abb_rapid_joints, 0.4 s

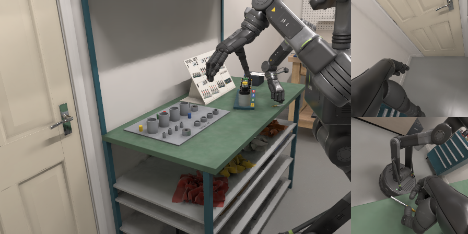R joints 15 108 -75 81 -31 74 19, 91 -597 19, 0 0 -100, -31 95 0, 8, tips 18 31 106, 18 63 108, 7 43 74, -10 40 66, -22 39 60. L joints 124 61 -79 111 86 -105 61, 405 291 423, 0 0 -100, -97 -25 0, 96, tips 15 12 123, 21 -106 124, 4 -106 125, -13 -107 122, -28 -104 102. Torso joints 338. Base. Camera 437 1245 668, 13 -92 -37, -99 -12 -5
T_ROB_R: MoveAbsJ [15.4,107.8,-74.7,81.2,-31.5,73.9,18.8], vmax, fine, tool0;
T_ROB_R: g_MoveTo 7.7;
T_ROB_R: Set_thumb [17.6,30.6,106.3];
T_ROB_R: Set_index [17.9,63.4,107.9];
T_ROB_R: Set_middle [6.6,43.2,74.1];
T_ROB_R: Set_ring [-9.8,40.0,66.1];
T_ROB_R: Set_little [-21.5,38.6,59.9];
T_ROB_L: MoveAbsJ [123.9,60.5,-78.7,110.9,85.9,-105.1,60.7], vmax, fine, tool0;
T_ROB_L: g_MoveTo 96.0;
T_ROB_L: Set_thumb [15.1,12.0,123.1];
T_ROB_L: Set_index [21.1,-105.7,124.2];
T_ROB_L: Set_middle [4.0,-106.2,125.3];
T_ROB_L: Set_ring [-12.5,-106.9,121.5];
T_ROB_L: Set_little [-28.1,-104.4,102.2];
Set_torso [337.7];
Set_base [0.0,0.0,0.0];

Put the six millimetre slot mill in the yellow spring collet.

T_ROB_R: MoveAbsJ [14.8,106.0,-74.4,80.4,-32.5,73.0,19.0], vmax, fine, tool0;
T_ROB_R: g_MoveTo 7.9;
T_ROB_R: Set_thumb [17.6,31.2,105.8];
T_ROB_R: Set_middle [6.6,43.3,74.3];
T_ROB_R: Set_ring [-9.8,39.9,66.1];
T_ROB_R: Set_little [-21.4,38.6,60.0];
